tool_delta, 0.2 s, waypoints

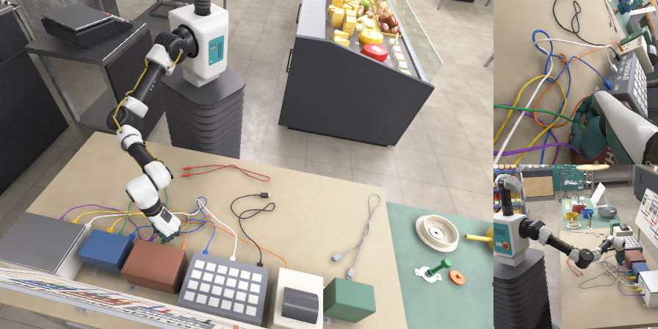R -226 878 419, -30 94 -19, 95 26 -19, 0, tips 18 37 106, 19 54 108, 6 45 64, -10 43 57, -22 42 52. Base. Camera 910, 5 75 66, 100 -7 0

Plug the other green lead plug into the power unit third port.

R498498501499499499500t500502499i500498499m500499503r500499503l501499502 B500500500
